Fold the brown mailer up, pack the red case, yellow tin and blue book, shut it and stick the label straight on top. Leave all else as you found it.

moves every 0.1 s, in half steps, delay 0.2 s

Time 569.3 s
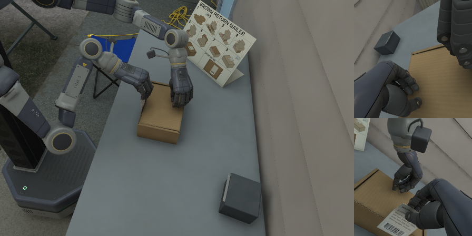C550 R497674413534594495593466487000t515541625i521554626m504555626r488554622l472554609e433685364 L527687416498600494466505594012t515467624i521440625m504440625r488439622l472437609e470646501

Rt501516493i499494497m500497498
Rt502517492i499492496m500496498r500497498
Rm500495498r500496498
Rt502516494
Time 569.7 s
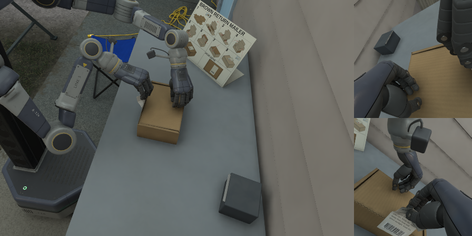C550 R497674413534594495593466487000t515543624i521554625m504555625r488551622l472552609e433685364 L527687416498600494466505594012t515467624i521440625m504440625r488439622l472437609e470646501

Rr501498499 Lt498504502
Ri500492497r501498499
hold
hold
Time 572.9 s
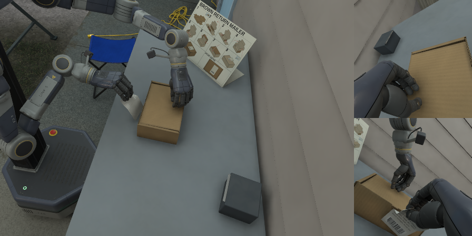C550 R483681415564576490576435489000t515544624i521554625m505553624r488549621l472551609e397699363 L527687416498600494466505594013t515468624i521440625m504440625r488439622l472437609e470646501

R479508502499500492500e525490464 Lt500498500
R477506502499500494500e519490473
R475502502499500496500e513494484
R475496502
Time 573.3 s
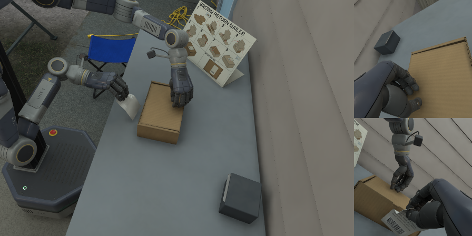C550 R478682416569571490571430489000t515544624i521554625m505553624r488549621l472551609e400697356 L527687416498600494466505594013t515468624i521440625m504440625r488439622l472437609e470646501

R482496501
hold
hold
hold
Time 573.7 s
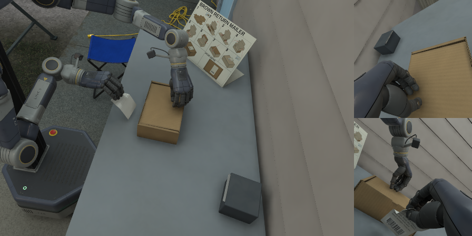C550 R474682416570570490570429490000t515544624i521554625m505553624r488549621l472551609e402696354 L527687416498600494466505594012t515467624i521440625m504440625r488439622l472437609e470646501

R498500500e511498498 Lt500497500
Re532490491
Re550484484
R500500500i499492497e558478484
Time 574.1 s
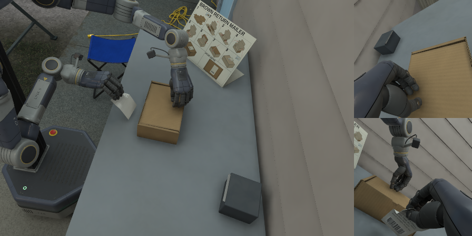C550 R474682416570570490570429490000t515544624i521554625m505553624r488549621l472551609e403696353 L527687416498600494466505594012t515467625i521440625m504440625r488439622l472437609e470646501

Re561474487
Re563472489
Re550478493
hold
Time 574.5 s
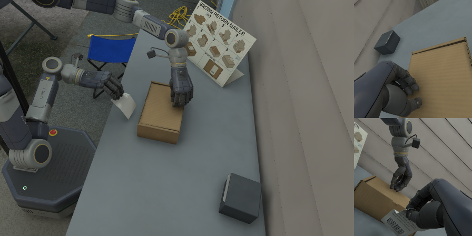C550 R474682417570570490570429490000t515544624i521554625m505553624r488549621l472551609e415691350 L527687416498600494466505594012t515467625i521440625m504440625r488439622l472437609e470646501

hold
Lt499497499
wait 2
R509492497501498508500 L498488502t500506499i500492500m500491500r500492500l500492500
R521484498503496517500 L499468508t500517499i500484500m500487500r500488500l501487501
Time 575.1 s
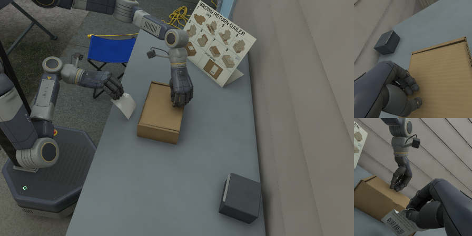C550 R474682416570570490570429490000t515544624i520554625m505553624r488549621l472551609e421688349 L527687416498600494466505594012t515467625i521440625m504440625r488439622l472437609e470646501

R533476498504496525500 L499456518498496498500t500526500i500476500m500481501r500482500l499478501
R537472498503494531500 L497460530498490498500t500522500i500480500m500480500r500480500l500481500
R539472497502492533500 L494470546496482497500i500488500e483490548
R539476497502492533500t503512495i500491496 L492480557497476495500t500505500m500492500l501495499
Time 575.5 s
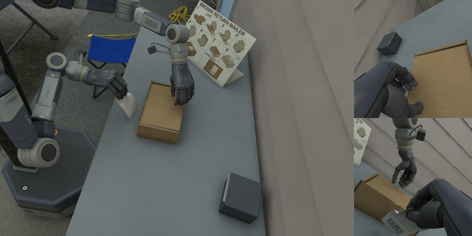C550 R479679416562578492578438490000t515544624i520554625m505553624r488550621l472551609e421690352 L528681418499600494465505593039t515481624i521425625m504428625r488428622l473423610e470645503

R540482495502494533500t503510496i500492497m499499500 L492486568497470495500
R538486495502492535500t502509497 L491486574497468495500
R536486494502492535500 L490484577497466495500
R536486492502492533500 L488484577497466495500e455500559
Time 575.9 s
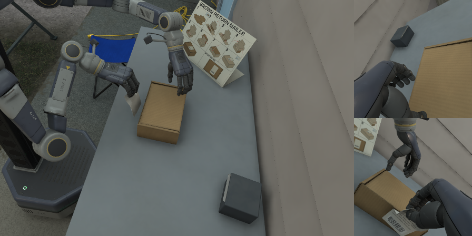C550 R487675416540592496592460494000t515544624i521554625m504553624r488550621l472551609e431685357 L527677430503600491449509586065t515493624i521413625m504413625r488413622l473410609e464644515

R540490493503492531500 L489486575497466495500e454498555
R542494493503492529500 L489484573497466493500e453500548
R542500493502494523500 L486488567497466493500e454506541
R542506493501496516500t502511496i499491497m501498499 L479490559497468495500e455508535
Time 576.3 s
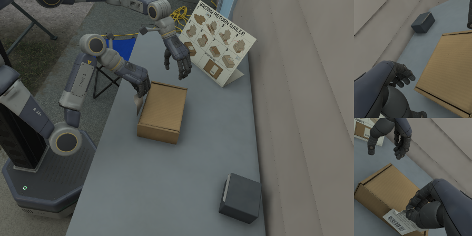C550 R493673415518598499598482499000t515544624i521554625m504554625r488550621l472551609e441677359 L525674445508599490431513572065t515493624i521413625m504413625r488413622l473410609e454645529

R542508491500496514500t502509496i499492497 L468494543497468495500e458512529
R540508491500496514500 L456498529497466493500e462516522
R540510491500496514500 L450502516497466491500e467522512
R540510493500498512500 L450504509497468491500e472524507
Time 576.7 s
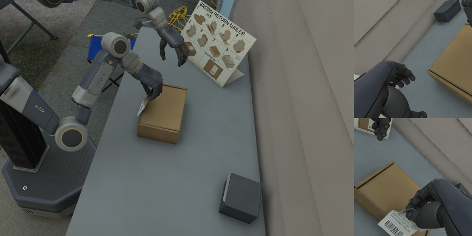C550 R504674413499600500600501504000t515544624i521554625m504554625r488550621l472551609e446672360 L521671460516598490415519549065t515493624i521413625m504413625r488413622l473410609e443647538

R536510492500498510500 L456502506497474493500
R532508493500498510500t502510497 L465502502499480496500
R530508493498500510500 L470506485499490494500
R527510495498500510500 L472514464498500489500
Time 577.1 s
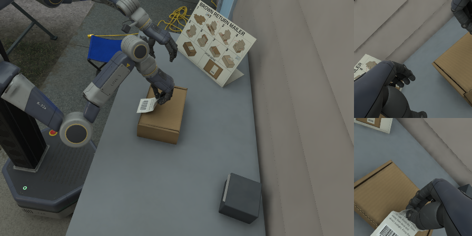C550 R512676412489599500599511506000t515543624i521553625m504553625r488550621l472551609e450667361 L511672464525597493407526527065t515493624i521413625m504413625r488413622l473410609e436652540

R527510495500500510500 L465520443495504481500
R527510495500500510500 L458524429494504477500e491560468
R526508492501500508500 L453524423492504474500e489566459
R523508494501500508500 L451526420493504472500e484570452
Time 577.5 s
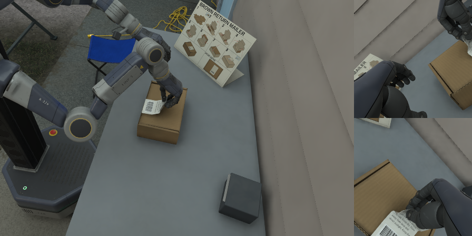C550 R519679411480598499598520506000t515543624i521553625m504553625r488550621l472551609e454663363 L505675457533594491409535523065t515493624i521413625m504413625r488413622l473410609e434660537

R515506497 L452526418493506472500e479568449
L453526421493506472500e475560449
L453526423494504475500e479552449
L456524427494504475500e484544452
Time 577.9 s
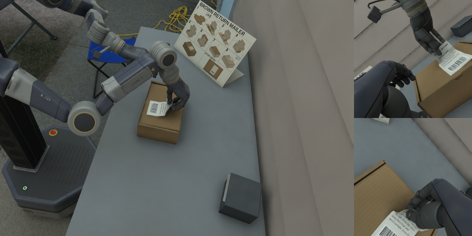C550 R524681410474597499596526506000t515543624i521553625m504553625r488550621l472551609e456659366 L496680440551585484419553523065t515493624i521413625m504413625r488413622l473410609e430675527

L464520439494504479500e491532462
L474514455495504485500
L484506475497502491500
hold
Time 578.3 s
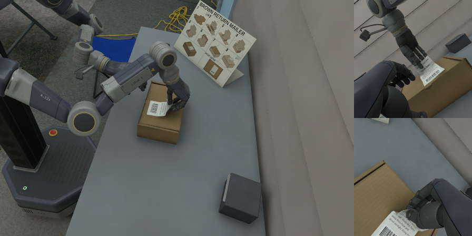C550 R524681410474597499596526506000t515543624i521553625m504553625r488550621l472551609e456659365 L487685424565573479430568523065t515493624i521413625m504413625r488413622l473410609e426685517

hold
hold
hold
hold
L500500502
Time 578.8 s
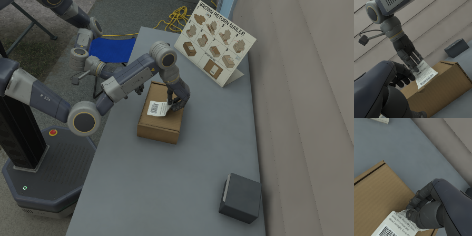C550 R524681410475597499596525506000t515543624i521553625m504553625r488550621l472551609e456659365 L486686421567571477433571522065t515493624i521413625m504413625r488413622l473410609e426686515

hold
hold
hold
L513502484498498500500
L528506468496496499500
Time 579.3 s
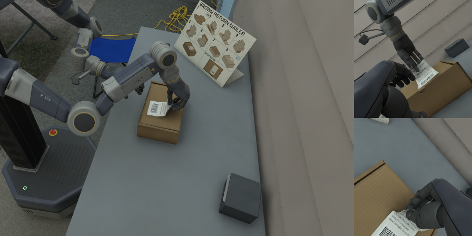C550 R524681410475597499596526506000t515543624i521553625m504553625r488550621l472551609e456659365 L486686421567571477433571522065t515493624i521413625m504413625r488413622l473410609e426686516

L536508458496494501500
L538510456496494501500
L533512465496494501500
L523510476
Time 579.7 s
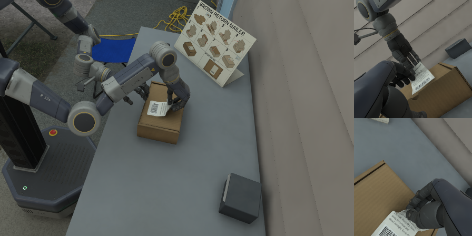C550 R524681410475597499596526506000t515543624i521553625m504553625r488550621l472551609e456659365 L493688414567571478432571518065t515493624i521413625m504413625r488413622l473410609e425691507

L515514486
L510518492
L505518497498500500500
L500516500
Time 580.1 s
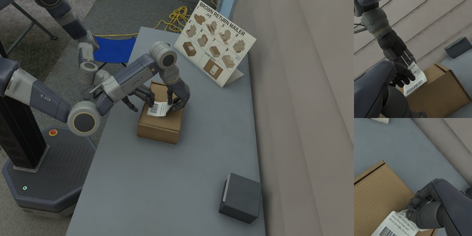C550 R524681410475597499596525506000t515543624i521553625m504553625r488550621l472551609e456659365 L498691409567571478431571516065t515493624i521413625m504413625r488413622l473410609e425694499

L500516500
L498516500
L498510500
hold
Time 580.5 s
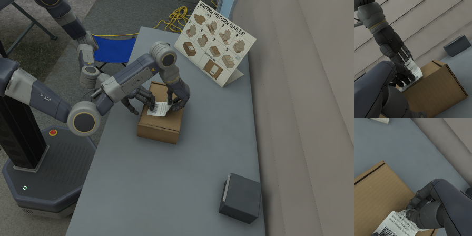C550 R524681410475597499596525506000t515543624i521553625m504553625r488550621l472551609e456659365 L498695409567571478431571516065t515493624i521413625m504413625r488413622l473410609e424694499

hold
R498500498500504500500 L500502502500502500500i500502500m500502500
R499498496500506500500 L500502502500504500500m500503500
R499498496498506500500 L499502504500506502500
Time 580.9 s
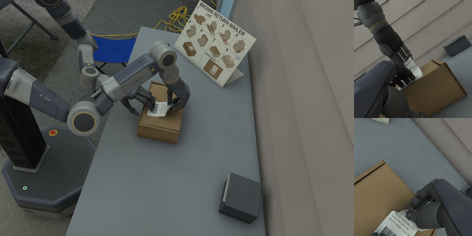C550 R524681410475597499597525506000t515543624i521553625m504553625r488550621l472551609e456659365 L498695409568570478432571516067t515493624i521412625m504411625r488413622l473410609e423694499

R499498494498506500500t502511496 L497502504500506502500i500502500
R497500495500504500500t502512495i500491496r500499499 L498504502i500503500m500503500
Rt503514495m500497499 Lm500504500
Rt502515494i499490496 L498508500
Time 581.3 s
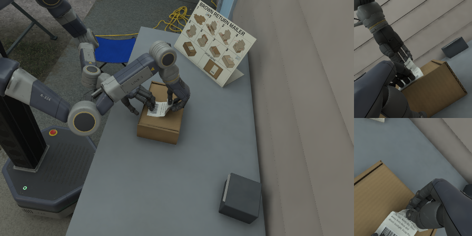C550 R524681410475597499597525502000t515543624i521553625m504554625r488550621l472551609e456659366 L498695409567570475432571518067t515493624i521412625m504411625r488413622l473410609e424693502

R498498498t501509497i499493498m500498500 L498510500
Rt501509497i498492497m500498499 L498510500502500502500m500505499
Ri499493497 Li500503500
Lm500507499
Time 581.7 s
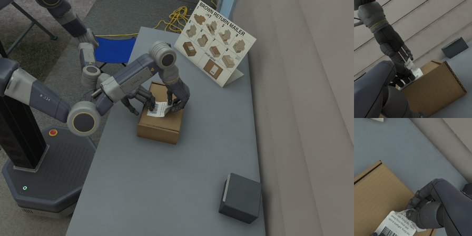C550 R524681409475597500597525501000t516544624i522553625m504554625r488550621l472551609e456659365 L498696409567569475433572518067t515493624i521413625m504411625r488413622l473410609e424693502

Lm500507500
Rt501507497i499495498 Li500504500m500508500
Rt500502500i500498500m500499500r500499500 Lr500500499
Rt500499500i500501500m500501500r500501500l500501500 Lm500509500
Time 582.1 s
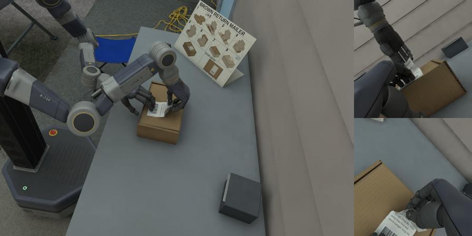C550 R524681409475597500597525501000t515543624i521553625m504554625r488550621l472551609e456659365 L498696409567569475433572518067t515493624i521413625m504411625r488413622l473410609e424693502

Rt500498500i500502500m500502500r500502500l500503500
Rt500497500i500504500m500504500r500504500l500504500 Li499504501m500509500
Rt500496500i500505500m500505500r500504500l500505500 Lm500510500r500500501
Rt500487500i500513500m500512500r500514500l500514500
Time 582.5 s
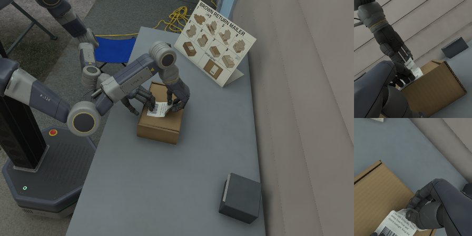C550 R524681409475597500597525501000t515542624i521555625m504555625r487551621l472553609e456659365 L498696409568569475433572518066t515493624i521413625m504411625r488413621l473410609e424693502

Rt500483500i500519500m500512500r500518501l500517500 Li500504500m500510500
Rt500485500i499520499m500511500 Lm500511499
Ri499517499l500508500 L500508500
Ri500510500
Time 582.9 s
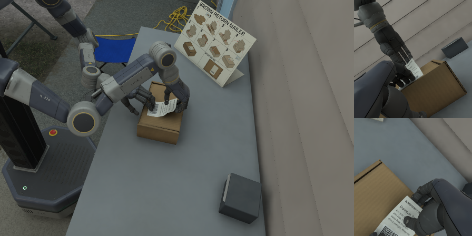C550 R523681409474597500597526501025t515528625i521568625m504567625r487567621l472568610e456659365 L498696409568569475433572518066t515493624i521413626m504411626r488412622l473410609e424693502

Ri501497501 Lm500511499
Ri501492501
Ri500492501
Li500502500m500511499
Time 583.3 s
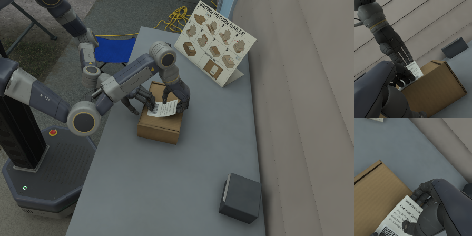C550 R524680409475597500597525501037t515522625i521577625m504571625r487571622l472573610e456659365 L498695409568569475433572518065t515493624i521414626m504412625r488413622l473410609e424693502

R500498500
hold
R502496498 Lm500512499
R502494498
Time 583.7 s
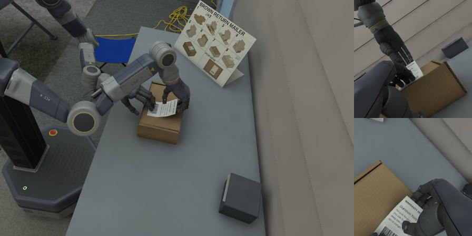C550 R524680409475597500597525501034t515522625i521571626m504571625r487571622l472573610e456659365 L498695409568569475433572518065t515493624i521414626m504412625r488413622l473410609e424693502

R502492498 Li501502500
R502492500
R502490500
R502488500
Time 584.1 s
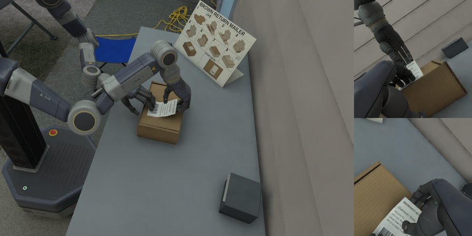C550 R525679409475597500597525501034t515522625i521571626m504571625r487571622l472573610e457658366 L498695409568569475433572518065t515493624i521414626m504412625r488413622l473410609e424693502

Li500501500m499512499
hold
hold
R509486497t500502500i500497500m500498500r500498500l500499500 Lm500513498
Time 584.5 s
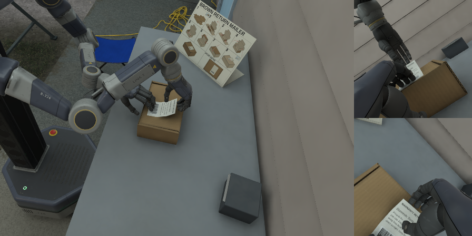C550 R525678409475597500597525501034t515522625i521571626m504571625r487571622l472573610e457657366 L498695409568569475433572518065t515493624i521414625m504412625r488413622l473410609e424693502

R517476495t500510500i500489500m500490500r500490500l500491500
R513478496502492498500t500505499i500497499m500499500r500494500l500494500
R502488498503484494500t501516496i500492498m500496499r500494500l500493499 Li499501499
R492496497506474491500t500504500i500496500m500495500r500496500l500496499
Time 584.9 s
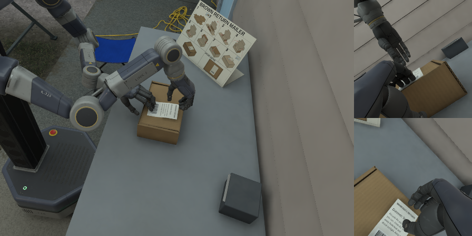C550 R528674409475597500597525502024t515527625i521566626m504566626r487566622l472569610e459654367 L498695409568569475433572518065t515493624i521414625m504412625r488413622l473410609e424693502

R486500498506468489500t500501501i500497501m500495500e487520471
R484502497506466489500t499497502i500498501m500496500l500498500 Lm500513499
R484502499508466491500t500506498i500496498m500498499 Li500500501
R486502498508466491500t502518494i500489496m500495498
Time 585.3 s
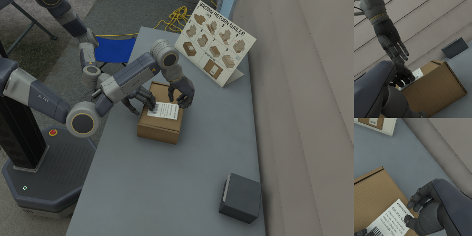C550 R526674408481598499596518523014t515533624i521561626m504562625r487561622l472564609e457656363 L498695409568569475433572518065t515493624i521414625m504413625r488413622l473410609e424693502

R486502498508464489500t500504499i500497499m500499500 Lm500514499
R484502497508464489500t501506498i500497499m500498499
R484502497506466489500t499490503i500506502m500502501
R486502498506466489500m500501501 Li501500500
